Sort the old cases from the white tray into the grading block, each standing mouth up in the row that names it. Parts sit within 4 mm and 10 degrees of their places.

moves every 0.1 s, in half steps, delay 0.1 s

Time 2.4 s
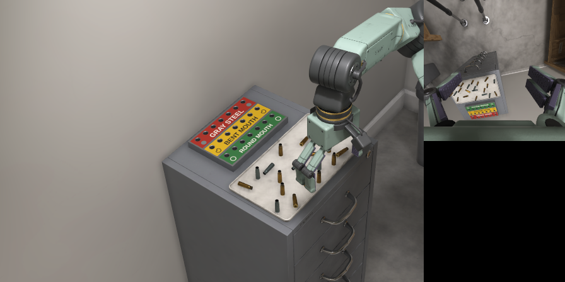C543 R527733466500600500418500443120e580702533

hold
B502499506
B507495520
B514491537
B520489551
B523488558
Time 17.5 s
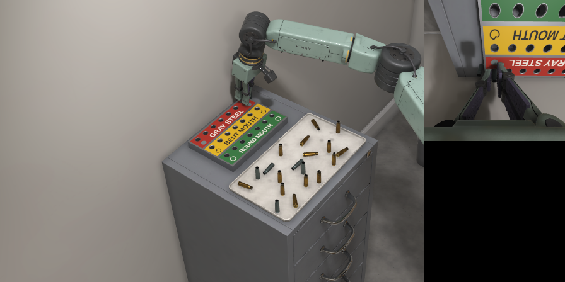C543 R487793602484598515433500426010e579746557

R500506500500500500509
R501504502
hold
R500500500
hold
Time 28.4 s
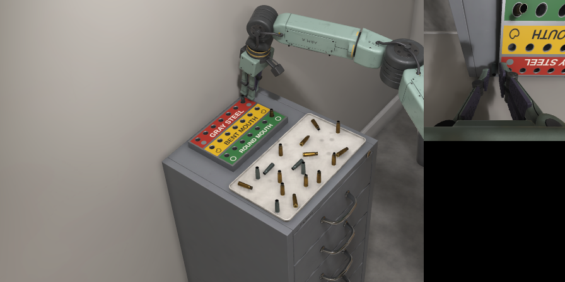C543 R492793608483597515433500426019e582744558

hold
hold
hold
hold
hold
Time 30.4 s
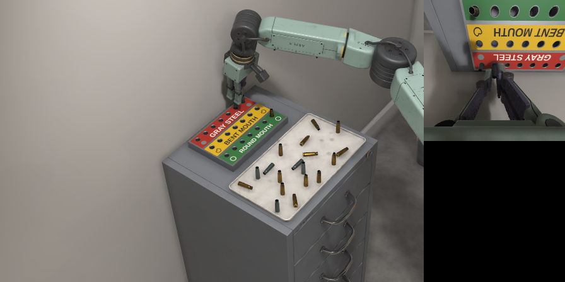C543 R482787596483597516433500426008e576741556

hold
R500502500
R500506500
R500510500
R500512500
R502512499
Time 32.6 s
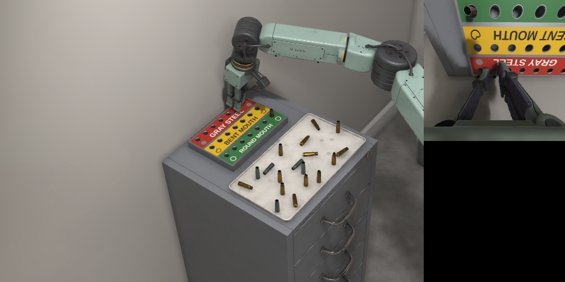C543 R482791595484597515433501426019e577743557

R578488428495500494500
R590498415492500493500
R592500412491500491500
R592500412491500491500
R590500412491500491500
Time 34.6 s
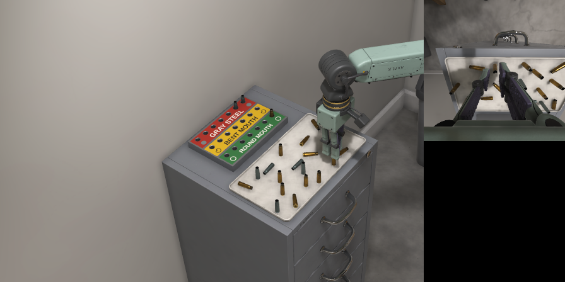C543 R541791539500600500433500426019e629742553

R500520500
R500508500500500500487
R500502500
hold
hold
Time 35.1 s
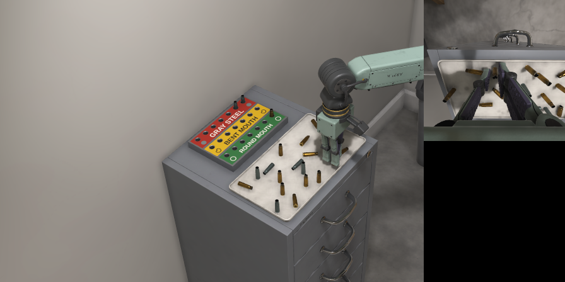C543 R540796539500600500433500426010e629745553

hold
hold
R498496501
R494480505
R487462515
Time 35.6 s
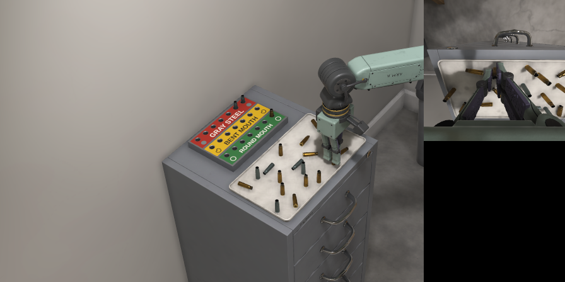C543 R540796539500600500433500426008e629745553

R466444544
R444436571
R432456583
R429480587
R427496588
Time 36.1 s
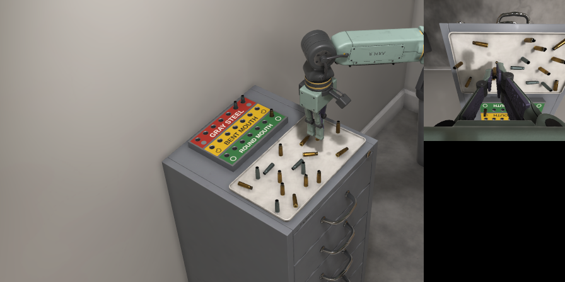C543 R530783553500600500433500426008e618738555

R427500588
R428502589
R426502590
R427502588
R427504588
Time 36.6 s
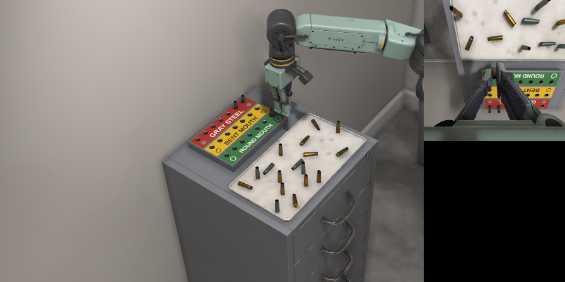C543 R508782578501600499433500426008e592737558

R438520578
R448532566
R468536543
R485528519
R496518506
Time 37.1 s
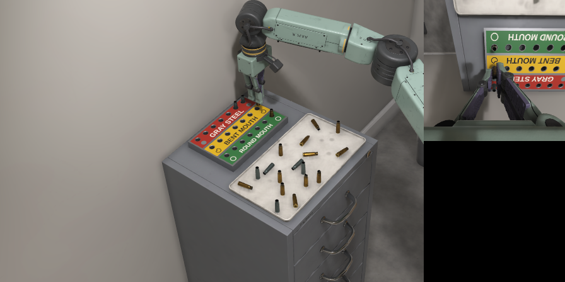C543 R496787594501600499433499426008e576739556

R499510503
hold
hold
hold
R499502498
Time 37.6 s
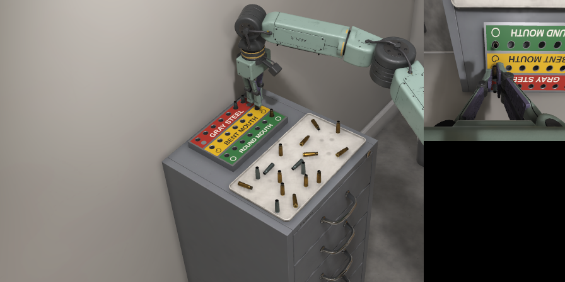C543 R495790595500600500433500426008e576741556

R499506498
R502510499
R502510499
R500510500
R500512500
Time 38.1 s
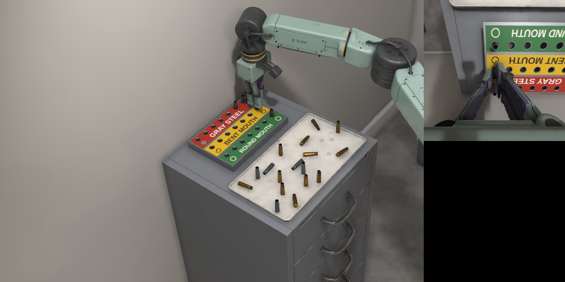C543 R495792595500600500433500426008e576741556

R500512500
R500512500
R500508500
R500506500
R500502500500500500511
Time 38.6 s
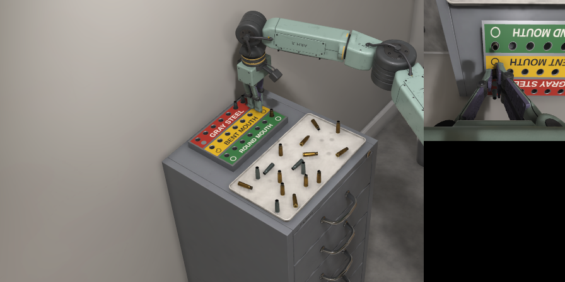C543 R495795595500600500433500426008e576743556

hold
R500500500
hold
hold
hold
R500480500
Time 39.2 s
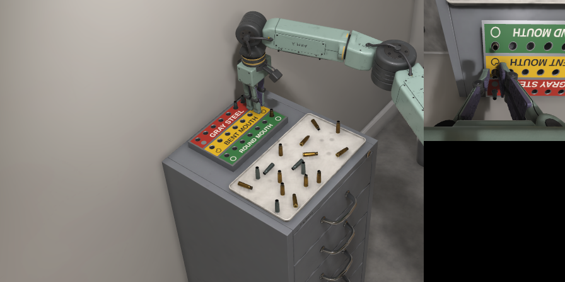C543 R495795595500600500433500426019e576743556

R500462500
R502464499
R511480495
R543494479
R580498463
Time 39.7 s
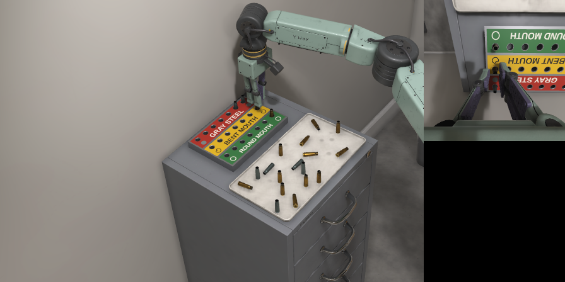C543 R497788594500600500433500426019e577740556

R603500451
R612500447
R616500442
R619500443
R615500445
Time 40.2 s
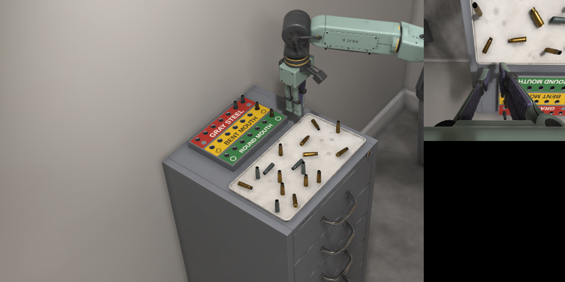C543 R525788580500600501433501426019e608740558

R609502446
R584500458
R559500471497500499500e556512479
R529502486
R511502495
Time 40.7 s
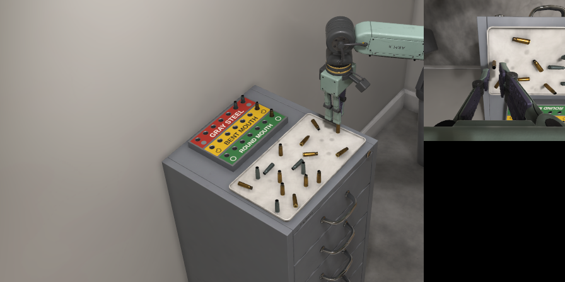C543 R547788569499600501433500426019e634742551

hold
hold
R500516500
R500530500
R500536500
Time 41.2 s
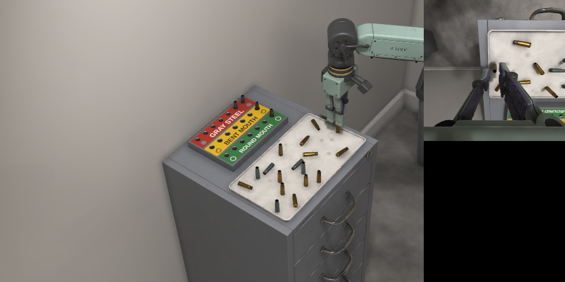C543 R548790569500600500433500426019e635743550

R500532500
R500520500
R500508500500500500488
hold
hold
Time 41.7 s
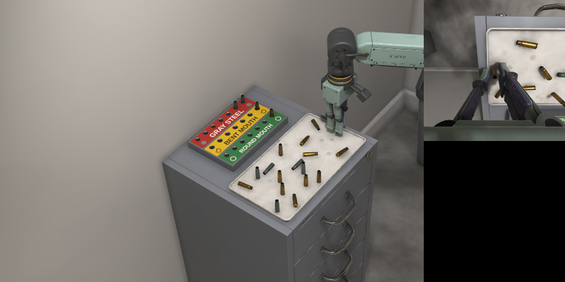C543 R548796569500600500433500426016e635746550

hold
hold
hold
R500496500500500500497
R494480501
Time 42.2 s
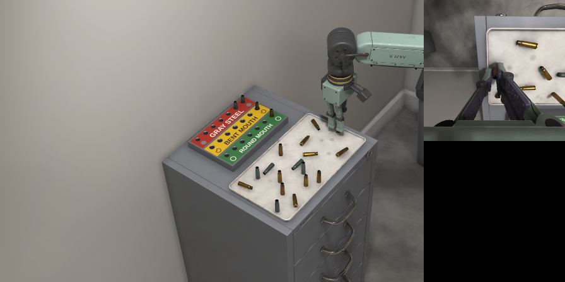C543 R548796569500600500433500426008e635746550

R482462504
R452448511
R422446519
R405466520
R402486522
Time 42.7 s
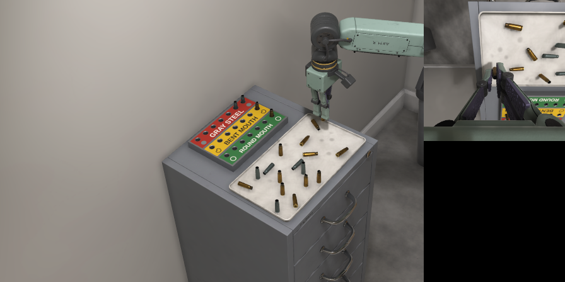C543 R535785572500600500433500426007e625740554

R398498524
R400504523
R400512523
R403520521
R426526517
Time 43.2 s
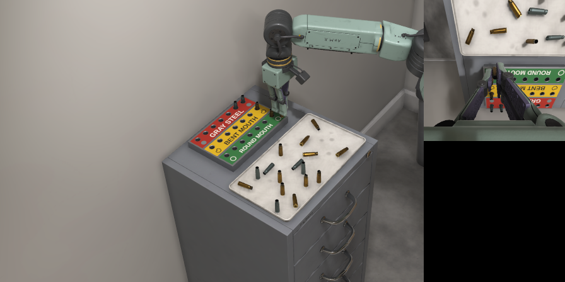C543 R508785578500600499433500426007e598738558

R450524512
R475518508
R493510504
hold
hold
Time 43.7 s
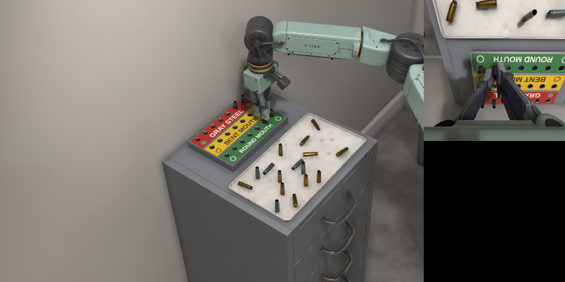C543 R499790580500600500433500426007e586740558

hold
hold
R500504500
R500508500
R500512500
R500512500
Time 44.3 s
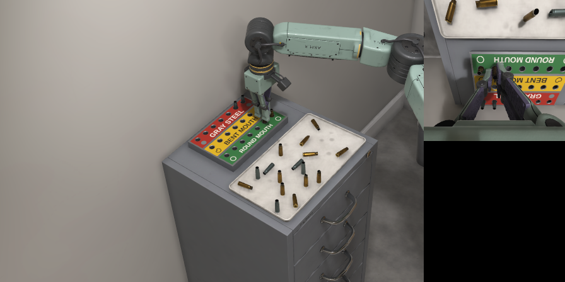C543 R499791580500600500433500426007e586741558

R500512500
R500512500
R500512500
R500510500
R500506500
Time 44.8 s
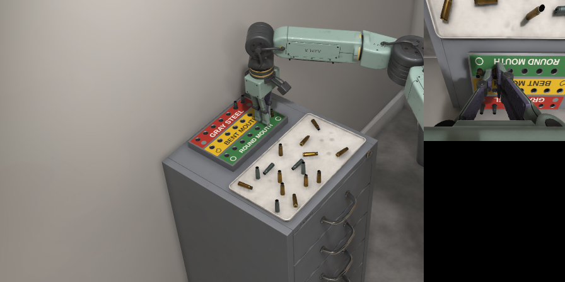C543 R499794580500600500433500426007e587742558

R500502500500500500511
hold
R500502500
hold
hold
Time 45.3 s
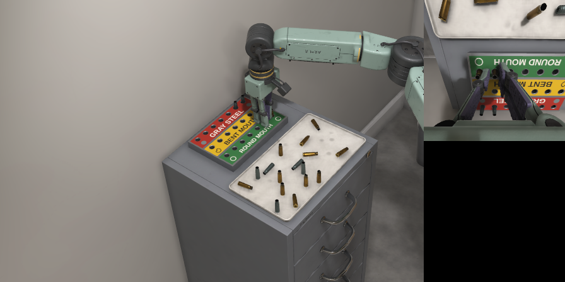C543 R499795580500600500433500426019e587743558

hold
R500478500
R499462498
R503466487
R508482471
R519492444
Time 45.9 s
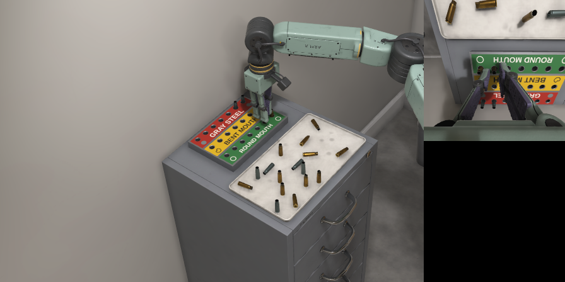C543 R499789579500600500433500426019e587740558

R526496418
R529498405
R527500406
R522500424
R515500450
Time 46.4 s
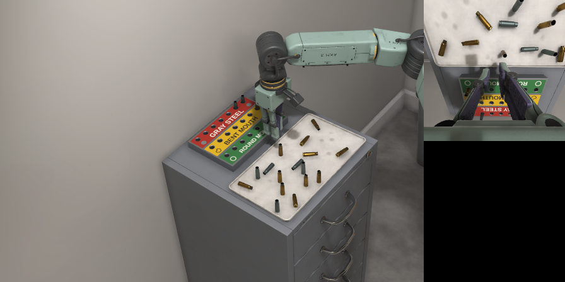C543 R506788558500600501433500426019e596739558

R507500474
hold
hold
hold
R500516500
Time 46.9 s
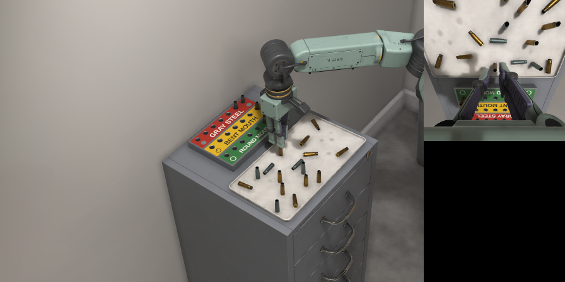C543 R508788552500600500433500426019e597738558

R499530498
R500536500
R500534500
R500520500
R500508500500500500488
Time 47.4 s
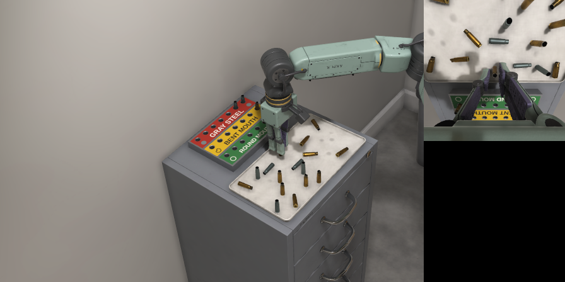C543 R508795552500600500433500426019e597742559

hold
R500500500
hold
hold
hold
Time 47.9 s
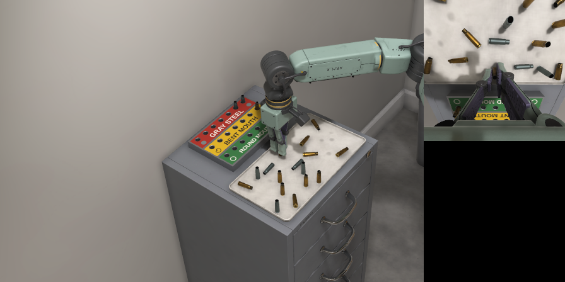C543 R508796552500600500433500426008e597742559

R498496501500500500497
R496480506
R492460515
R476448541
R459448565
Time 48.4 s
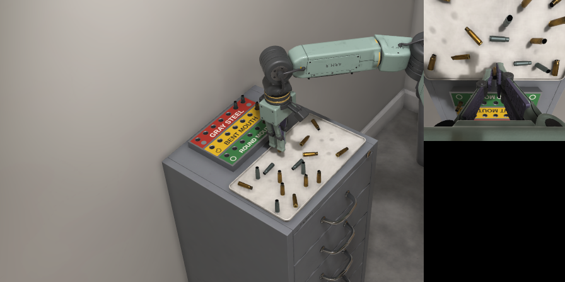C543 R507792553500600500433500426008e597740558

R450474579
R452504580
R461524564
R474526542
R487518522
